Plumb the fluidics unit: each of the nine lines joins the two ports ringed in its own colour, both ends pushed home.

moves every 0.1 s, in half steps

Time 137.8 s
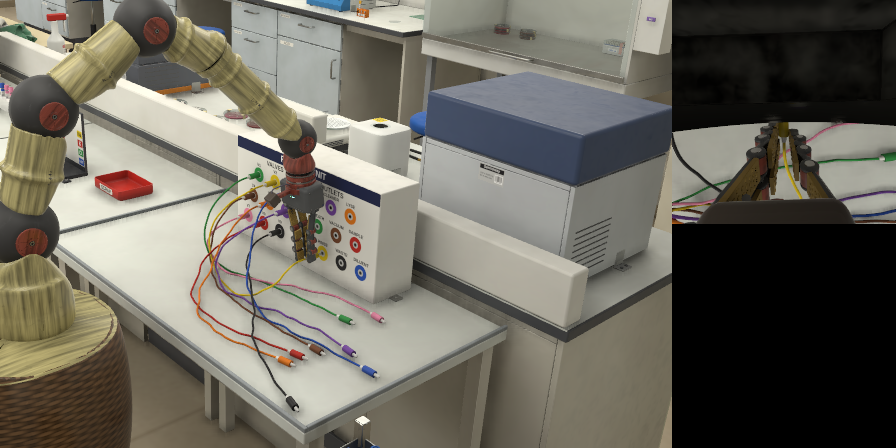C523 R491702682510599510569500427012e417569626

R506496504
R506498504499500498500
R506498504
R506496506
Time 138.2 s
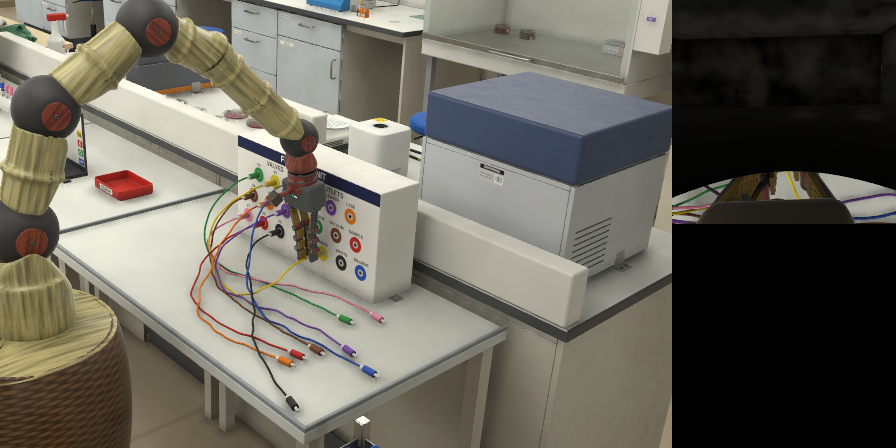C523 R492702683510599509569500428012e417570627

R508496506502500499500
R511494507
R511494507
R511494509503500497500
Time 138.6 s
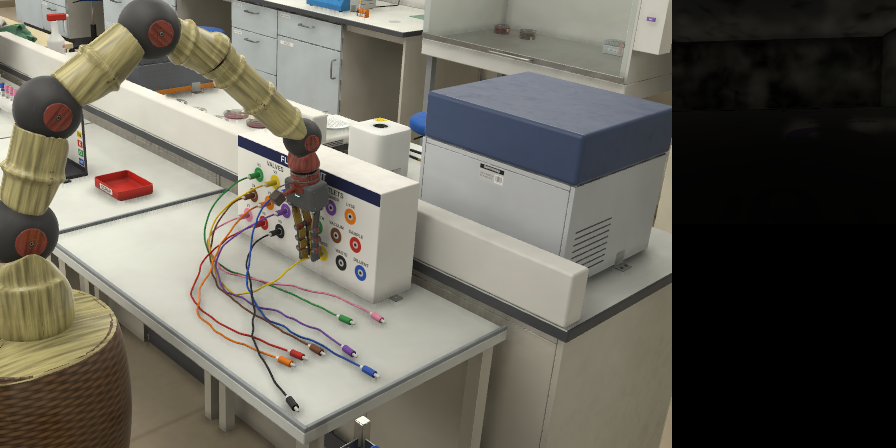C523 R493702684509599509569500428012e418570628

R512494511
R514494510
R509494508501500497500
R502494499
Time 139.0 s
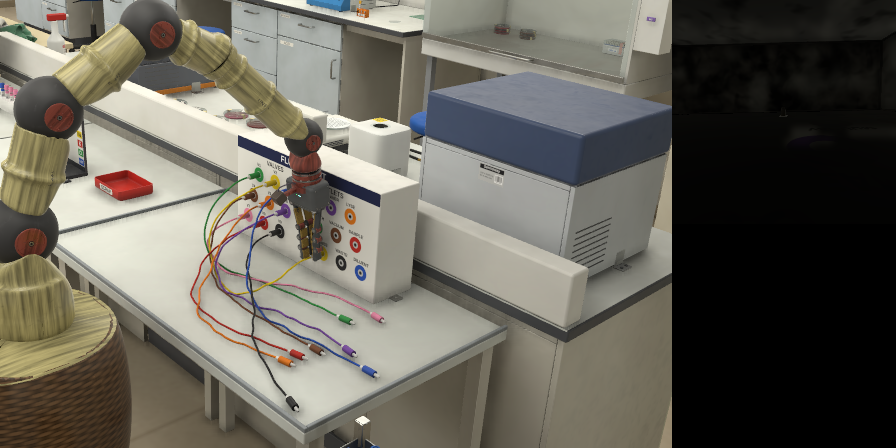C523 R494702684510599509569500428012e419571628

R499496498
R499496496
R499496496500500500500
hold
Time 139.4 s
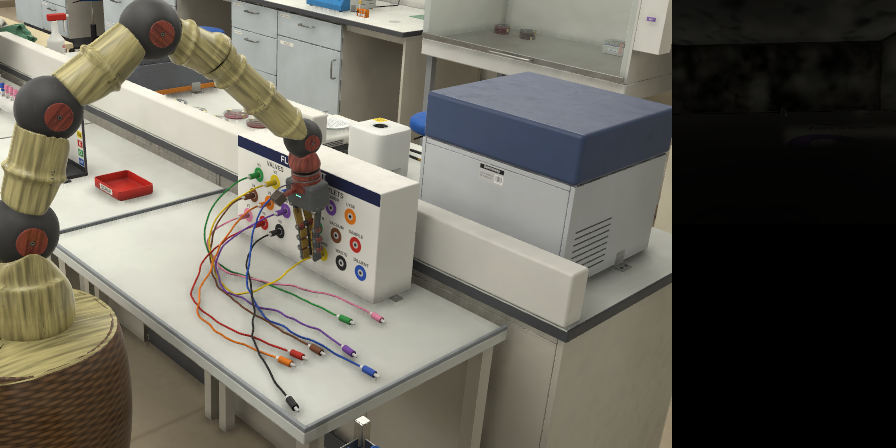C523 R494702684510599510569500428012e419571628

hold
R497496497500502500512
hold
R499496496500500500500
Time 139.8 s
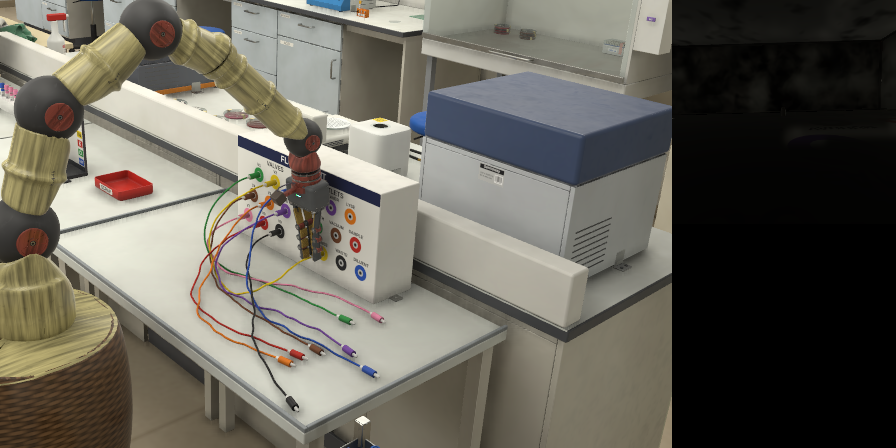C523 R494702684510599510569500427012e418570628

hold
hold
hold
R497496499
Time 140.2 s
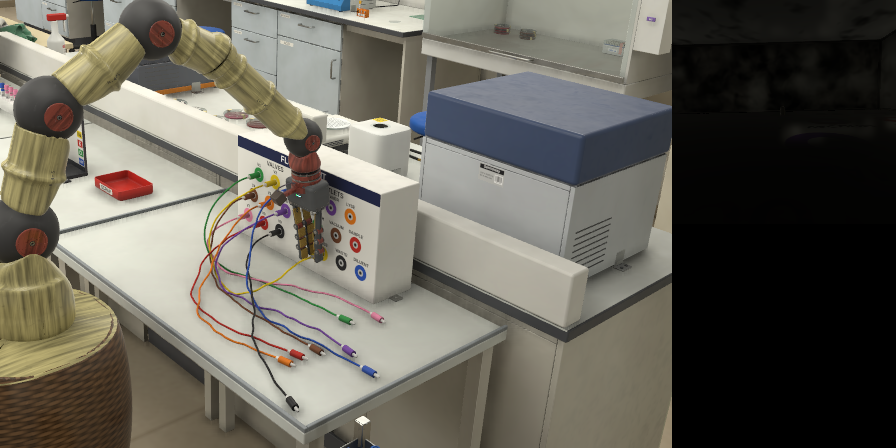C523 R494702684510599510569500428024e418570628

R494484496
R488466489500502500500
R480436477500512500500
R476416466500524500500
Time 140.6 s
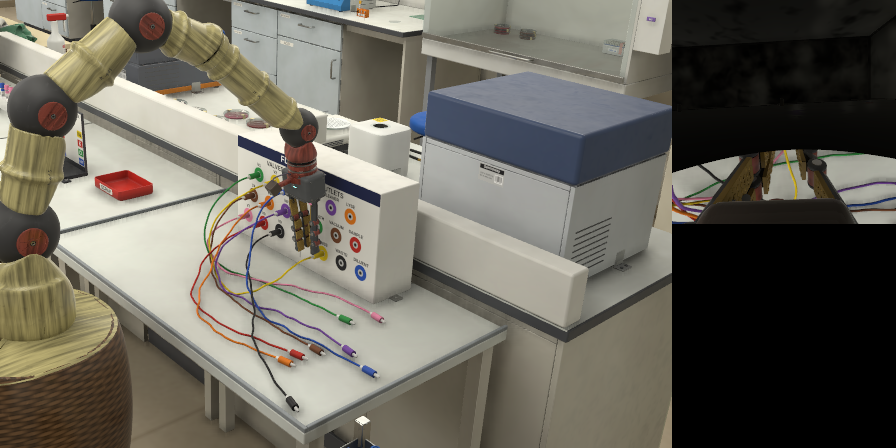C523 R491693681511599509565500424024e415567625

R484416451499542503500
R498436437497558505500
R518470427497568505500
R533498422497570505500
